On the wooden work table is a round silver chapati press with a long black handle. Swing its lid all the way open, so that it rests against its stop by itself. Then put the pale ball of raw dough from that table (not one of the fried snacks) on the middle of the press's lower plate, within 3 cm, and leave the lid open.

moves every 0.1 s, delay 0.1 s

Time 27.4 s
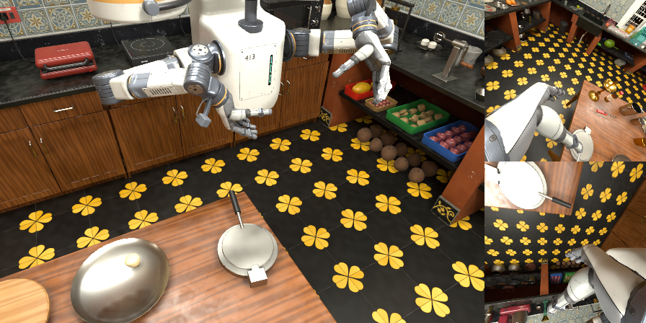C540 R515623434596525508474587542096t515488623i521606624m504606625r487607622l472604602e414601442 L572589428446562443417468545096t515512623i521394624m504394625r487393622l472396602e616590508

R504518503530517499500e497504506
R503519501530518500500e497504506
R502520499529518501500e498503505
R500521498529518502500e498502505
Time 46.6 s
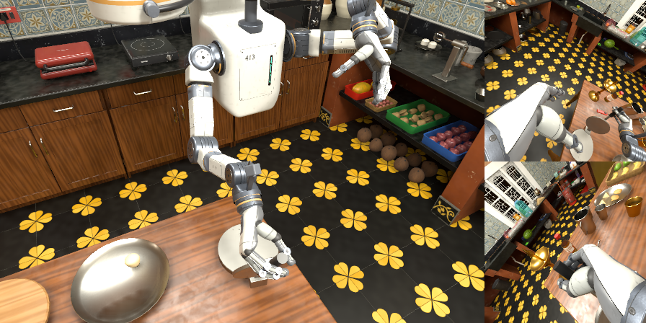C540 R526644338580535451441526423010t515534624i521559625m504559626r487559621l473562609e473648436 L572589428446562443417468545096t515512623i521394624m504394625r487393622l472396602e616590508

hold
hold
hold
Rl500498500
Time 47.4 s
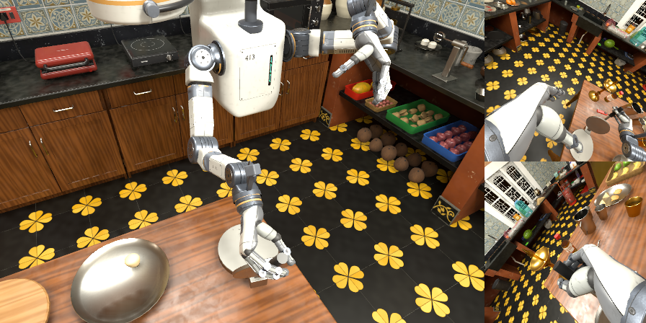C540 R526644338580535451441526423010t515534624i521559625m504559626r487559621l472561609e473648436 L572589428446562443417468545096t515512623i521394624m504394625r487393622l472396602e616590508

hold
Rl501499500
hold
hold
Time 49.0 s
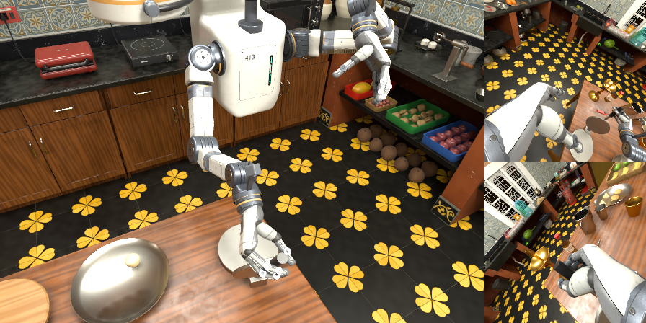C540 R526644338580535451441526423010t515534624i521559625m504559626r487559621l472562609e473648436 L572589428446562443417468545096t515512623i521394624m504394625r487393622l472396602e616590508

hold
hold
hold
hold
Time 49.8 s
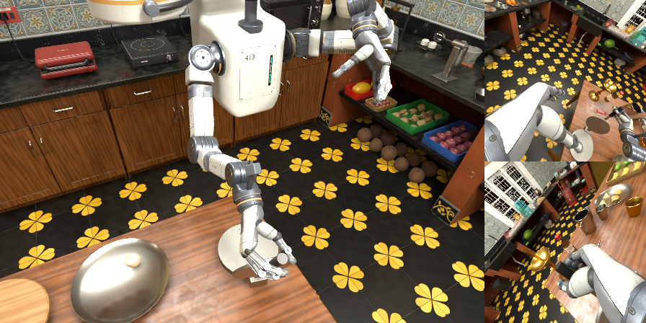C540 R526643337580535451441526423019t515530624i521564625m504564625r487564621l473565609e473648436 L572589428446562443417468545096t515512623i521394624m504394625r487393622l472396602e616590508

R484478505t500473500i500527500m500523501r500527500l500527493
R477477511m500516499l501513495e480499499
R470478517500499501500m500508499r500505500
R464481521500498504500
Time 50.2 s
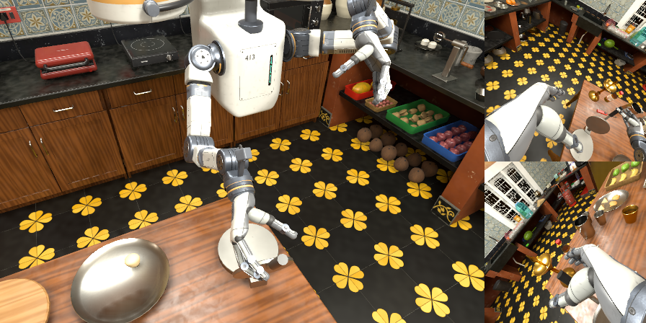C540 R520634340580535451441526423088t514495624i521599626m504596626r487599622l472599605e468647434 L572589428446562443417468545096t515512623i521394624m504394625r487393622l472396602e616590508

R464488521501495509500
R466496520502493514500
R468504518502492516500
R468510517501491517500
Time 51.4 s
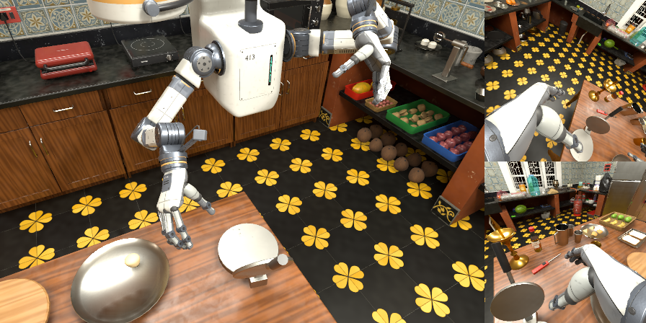C540 R477645362553581474460497408091t515493624i521600626m504600625r487601622l472601604e429641448 L572589428446562443417468545096t515512623i521394624m504394625r487393622l472396602e616590508

R474522514501492517500
R474522514502492516500
R475522514502492516500
R475522514502492517500
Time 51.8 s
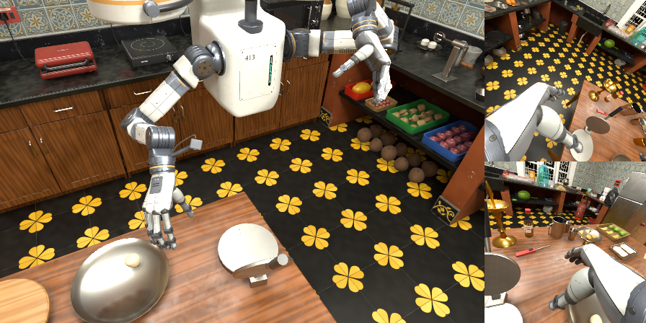C540 R465655369534592481473490404091t515493624i521600626m504600625r487601622l472601604e420638456 L572589428446562443417468545096t515512623i521394624m504394625r487393622l472396602e616590508

R474523514501492517500
R474523514501492516500
R474523514502493516500
R474524514502493517500
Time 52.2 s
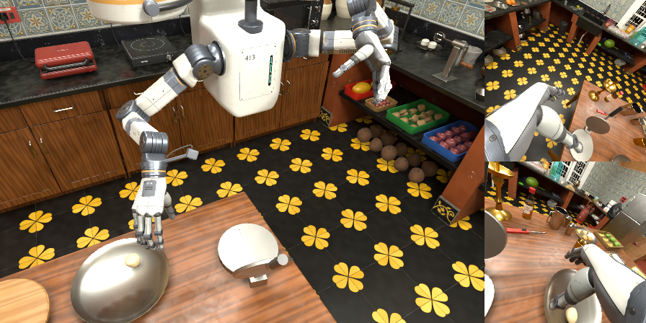C540 R453665375513598485488487402091t515493624i521600626m504600625r487601622l472601604e415637464 L572589428446562443417468545096t515512623i521394624m504394625r487393622l472396602e616590508

R474525513501492517500
R475525513501492517500e493494516
R475526512502492517500
R477526510502493516500
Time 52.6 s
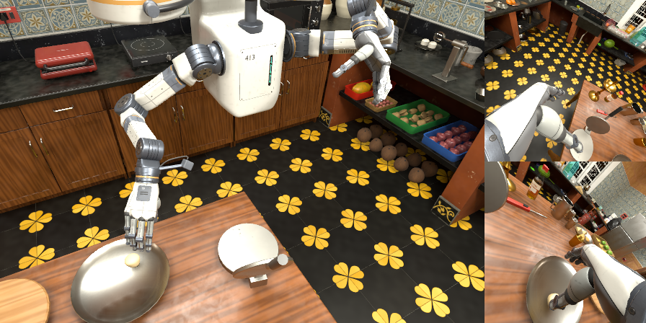C540 R440676381489599487503487401091t515493624i521600626m504600625r487601622l472601604e412635471 L572589428446562443417468545096t515512623i521394624m504394625r487393622l472396602e616590508

R481525507501494513500
R485522505501495511500
R488520502501496508500
R491517500
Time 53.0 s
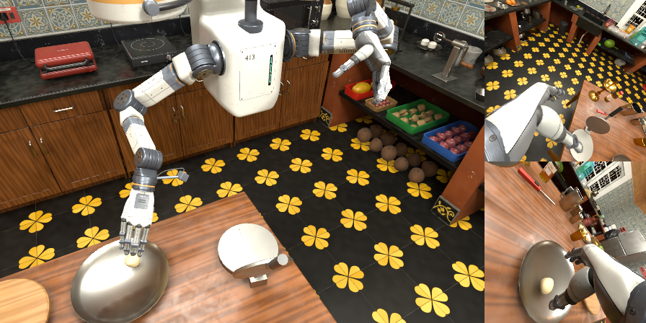C540 R431687384470595487515491402091t515493624i521600626m504600625r487601622l472601604e411634474 L572589428446562443417468545096t515512623i521394624m504394625r487393622l472396602e616590508

R495511500
hold
hold
hold
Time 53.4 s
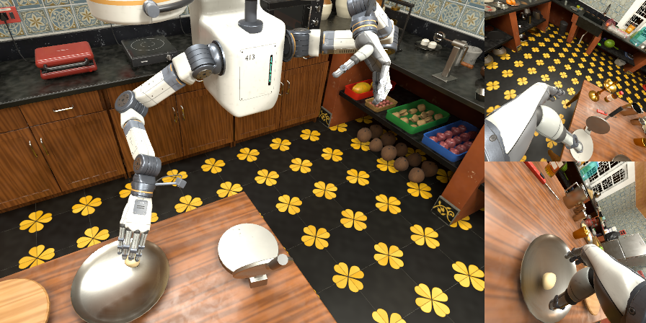C540 R428692384468594487517492402091t515493624i521600626m504600625r487601622l472601604e412635475 L572589428446562443417468545096t515512623i521394624m504394625r487393622l472396602e616590508

hold
hold
hold
hold
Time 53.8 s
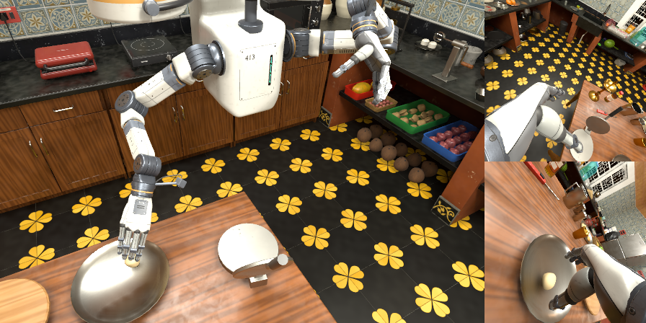C540 R428692384468594486517492402091t515493624i521600626m504600625r487601622l472601604e412635475 L572589428446562443417468545096t515512623i521394624m504394625r487393622l472396602e616590508

hold
hold
hold
hold
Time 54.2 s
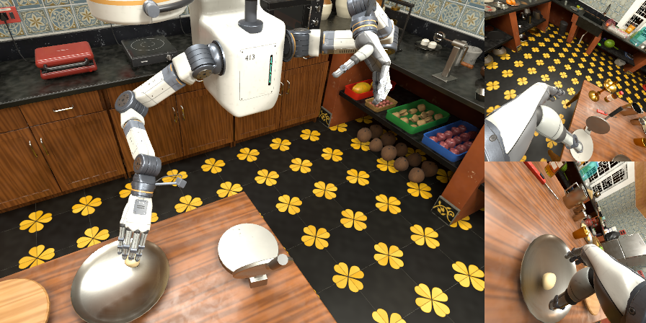C540 R428691384468594486517492402091t515493624i521600626m504600625r487601622l472601604e412635475 L572589428446562443417468545096t515512623i521394624m504394625r487393622l472396602e616590508

hold
hold
hold
hold
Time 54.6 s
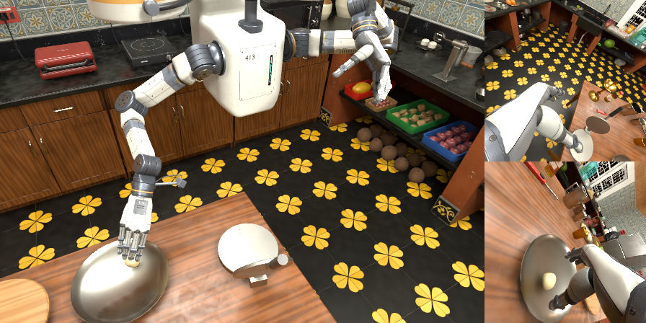C540 R428691384468594486517492402091t515493624i521600626m504600625r487601622l472601604e412635475 L572589428446562443417468545096t515512623i521394624m504394625r487393622l472396602e616590508

hold
hold
hold
hold
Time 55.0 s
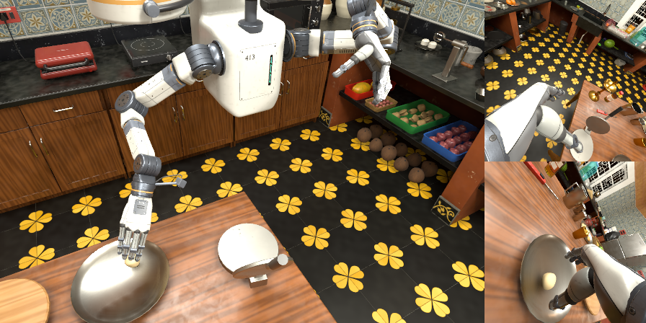C540 R428691384468594486517492402091t515493624i521600626m504600625r487601622l472601604e412635475 L572589428446562443417468545096t515512623i521394624m504394625r487393622l472396602e616590508

hold
hold
hold
hold
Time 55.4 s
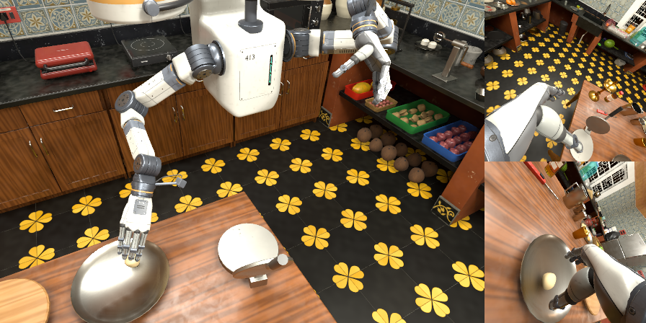C540 R428691384468594486517492402091t515493624i521600626m504600625r487601622l472601604e412635475 L572589428446562443417468545096t515512623i521394624m504394625r487393622l472396602e616590508

hold
hold
hold
hold
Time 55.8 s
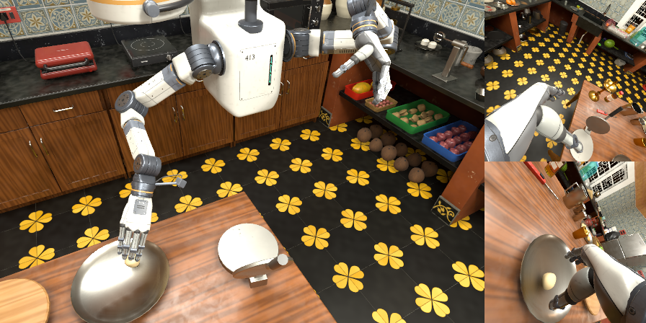C540 R428691384468594486517492402091t515493624i521600626m504600625r487601622l472601604e412635475 L572589428446562443417468545096t515512623i521394624m504394625r487393622l472396602e616590508

hold
R497508498500500501500t500505500i500496500m500495500r500496500l500498501
R493517495t500512500i500489500m500488500r500489500l500492504
R490524494t500511500i500489500m500488500r500489500
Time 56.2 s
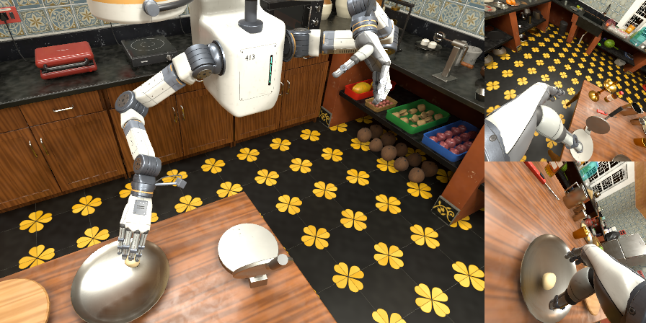C540 R428693384467594487517492402089t515495625i521599626m504599625r487600622l472600604e412635475 L572589428446562443417468545096t515512623i521394624m504394625r487393622l472396602e616590508

R489527494499500500500t500511500i500490500m500488500r500489500l500492503
R490527495t500511500i500489500m500488500r500489500l500490502
R491524496t500511500i500490500m500488500r500488500l500486501
R493519497t500510500i500489500m500488500r500488500l500487500
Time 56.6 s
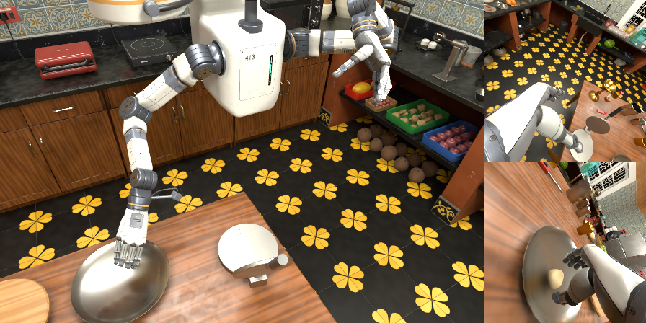C540 R424704381467593486517491402058t515510625i521584626m504582625r487585622l472588609e415639473 L572589428446562443417468545096t515512623i521394624m504394625r487393622l472396602e616590508

R495513498t500509500i500495500m500495500r500495500l500490500
R498506499t500502500i500494500m500496500r500494500l500495500
Rt501503500i500496500
Rt501501499i500498499m500499500r500493500l500495500
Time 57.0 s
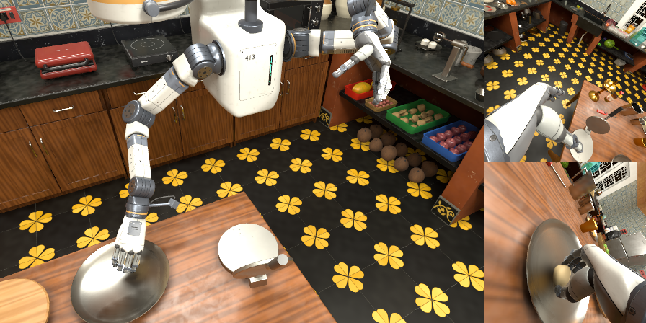C540 R422710380467593486517491402038t514520625i521574626m504572625r487574622l472574609e417642472 L572589428446562443417468545096t515512623i521394624m504394625r487393622l472396602e616590508

Rt501504499i500498499m500499500r500494500l500494500
Rm500499500
Ri500498500
hold
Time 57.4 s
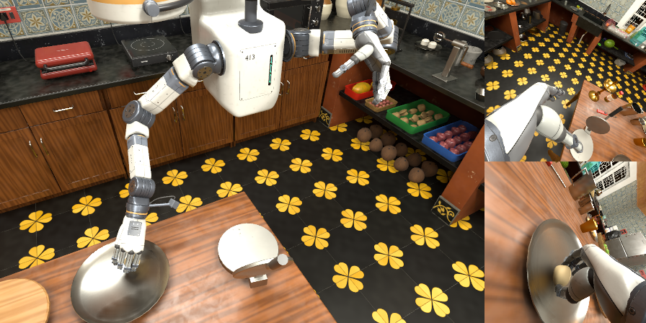C540 R422710380467593486517491402035t515521624i521571625m504571625r487566622l472568609e417642472 L572589428446562443417468545096t515512623i521394624m504394625r487393622l472396602e616590508

hold
Rr500499500
Rm500499500
R499501499t500502500l500499500
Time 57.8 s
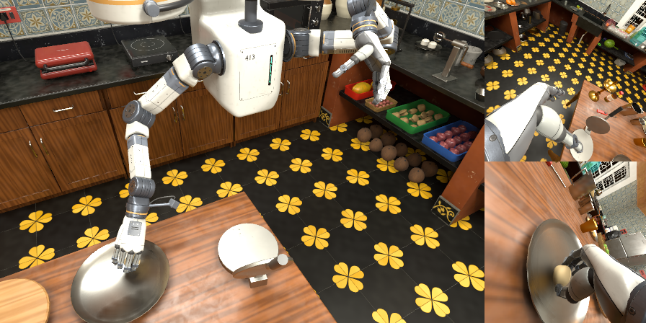C540 R422710380467593486517491402034t515521624i521571625m504570625r487566622l472568609e417642472 L572589428446562443417468545096t515512623i521394624m504394625r487393622l472396602e616590508

hold
Ri500499500
Rt500502500
Ri500498500m500499500
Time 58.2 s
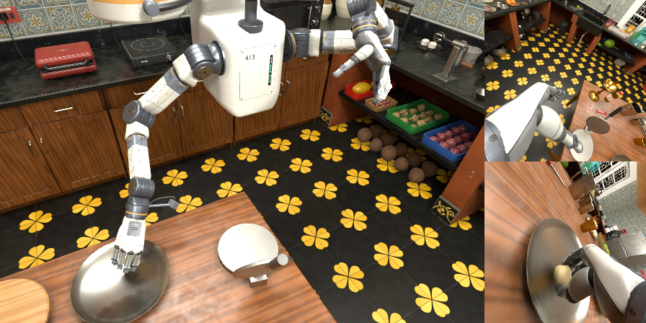C540 R422710380467593486517491402033t515522624i521570625m504570625r487565622l472567609e417642471 L572589428446562443417468545096t515512623i521394624m504394625r487393622l472396602e616590508

Rr500499500
Rt501503500l500499500
Rm500499500
Rt500502500r500499500l500499500
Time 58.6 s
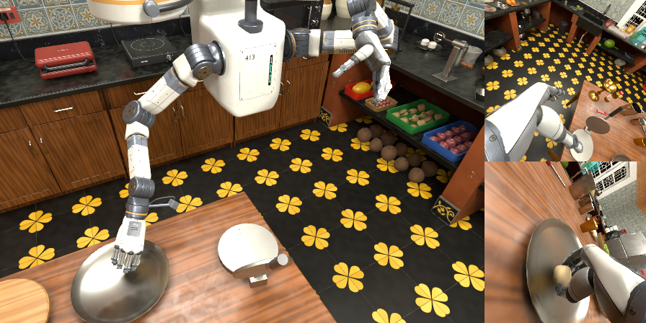C540 R422710380467593486517491402032t515522624i521569625m504569625r487564622l472567609e417642471 L572589428446562443417468545096t515512623i521394624m504394625r487393622l472396602e616590508

Rl500499500
R500498500m500499500
R501491500
R502483500l500499500
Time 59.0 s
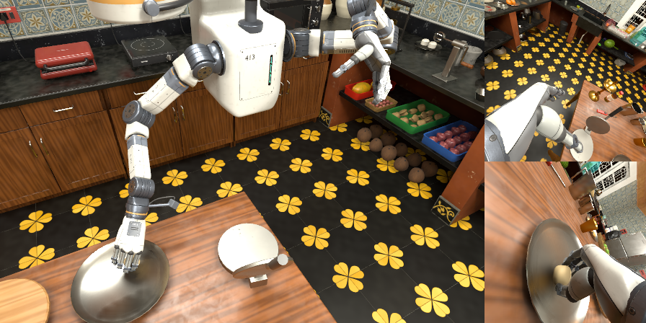C540 R422710380467593486517491402031t515523624i521569625m504569625r487563622l472566609e417642471 L572589428446562443417468545096t515512623i521394624m504394625r487393622l472396602e616590508

R505475501r500499500
R509471501e490486500
R511476501
R511482501m500499500
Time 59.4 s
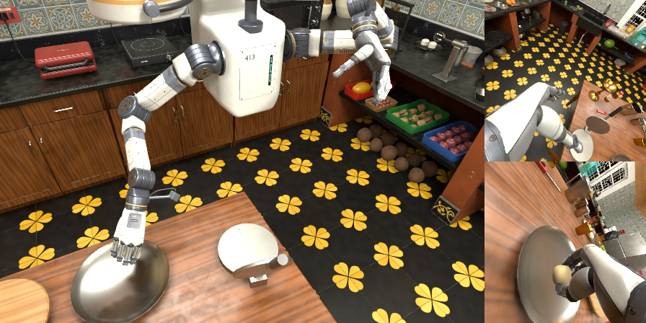C540 R424700380467593486517491402031t515523624i521569625m504568625r487563622l472565609e413637472 L572589428446562443417468545096t515512623i521394624m504394625r487393622l472396602e616590508

R507491501
hold
hold
Ri500499500
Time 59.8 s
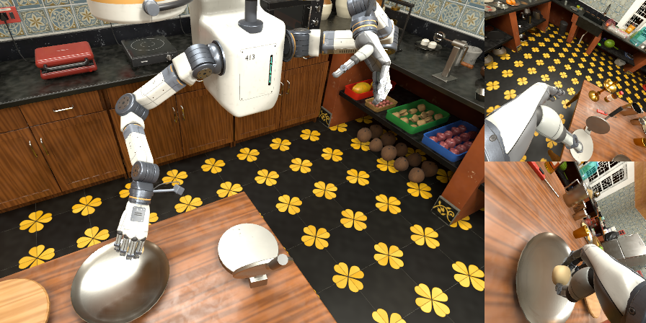C540 R427695381467593486517491402030t515523624i521569625m504568626r487562622l472565609e412636472 L572589428446562443417468545096t515512623i521394624m504394625r487393622l472396602e616590508

hold
hold
hold
Ri500499500
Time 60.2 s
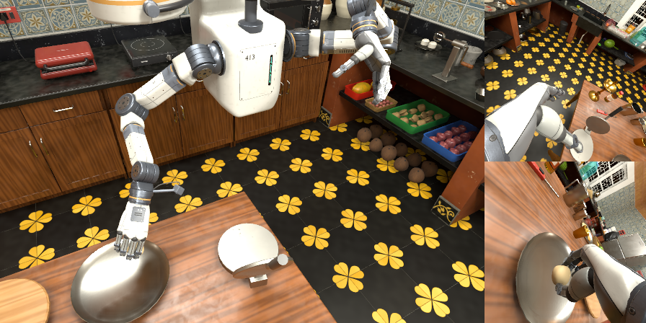C540 R427695381467593486517491402030t515523624i521569625m504568626r487562622l472565609e412636472 L572589428446562443417468545096t515512623i521394624m504394625r487393622l472396602e616590508

hold
hold
hold
Ri500499500
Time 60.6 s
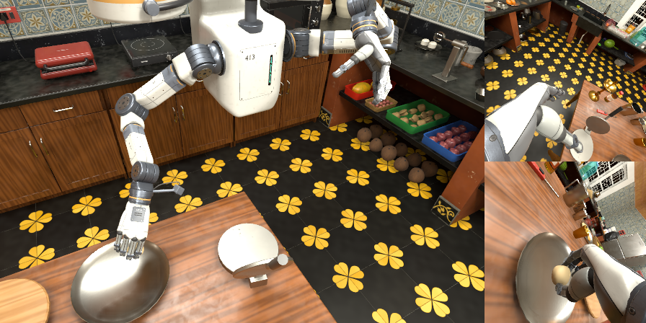C540 R427695380467593486517491402030t515523624i521569626m504568626r487562622l472565609e412636472 L572589428446562443417468545096t515512623i521394624m504394625r487393622l472396602e616590508

Rl500499500
Rm500499500
Rr500499500
hold
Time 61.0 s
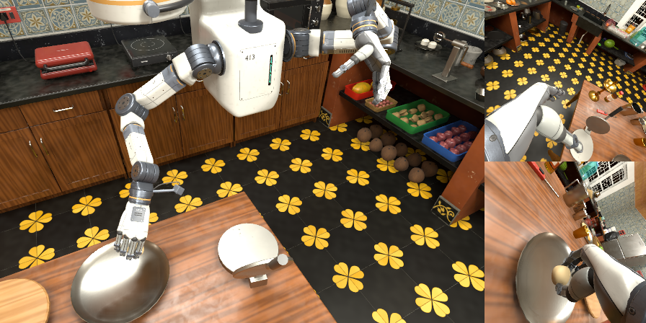C540 R427695380467593486517491402030t515523624i521568626m504568626r487562622l472564609e412636472 L572589428446562443417468545096t515512623i521394624m504394625r487393622l472396602e616590508

Ri500499500
hold
hold
Rt500502500
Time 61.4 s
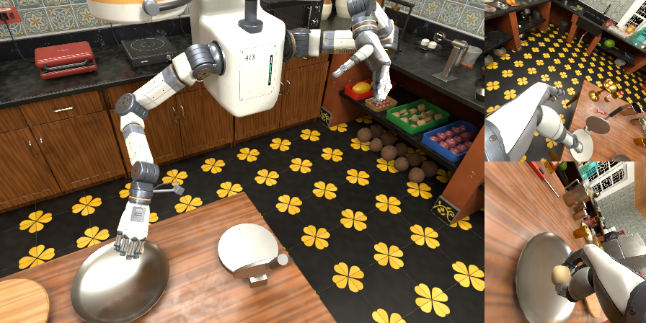C540 R427695380467593486517491402030t515523624i521568626m504567626r488562622l472564609e412636472 L572589428446562443417468545096t515512623i521394624m504394625r487393622l472396602e616590508

Ri500499500
Rm500499500
Ri500498500r500499500l500499500
Rt500502500
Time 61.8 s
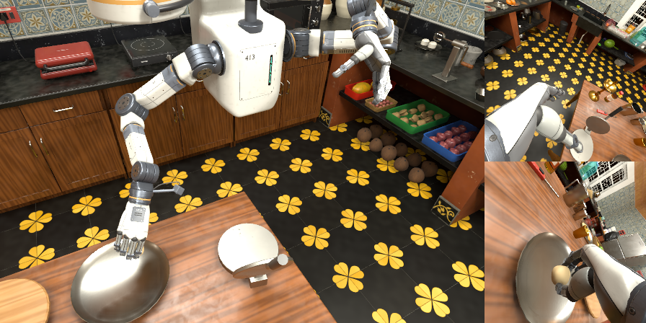C540 R427695381467593486517491402029t515524624i521568626m504567626r488562622l472564609e412636472 L572589428446562443417468545096t515512623i521394624m504394625r487393622l472396602e616590508

Rm500499500
Rm500498500
Rt500503499i500498499r500499500l500499500
hold
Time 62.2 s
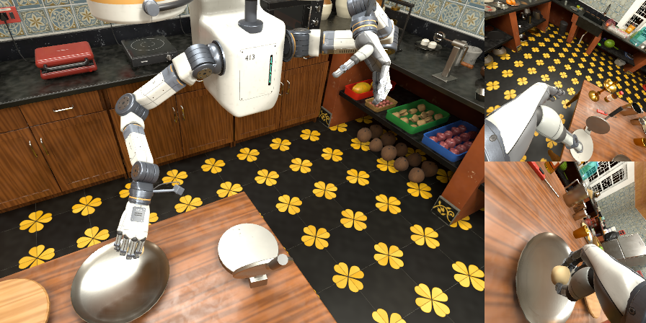C540 R427695381467593486517491402028t515524625i521567626m504566626r488561622l472563609e412636472 L572589428446562443417468545096t515512623i521394624m504394625r487393622l472396602e616590508

Rt500503500
Ri500498500
hold
Rl500499500
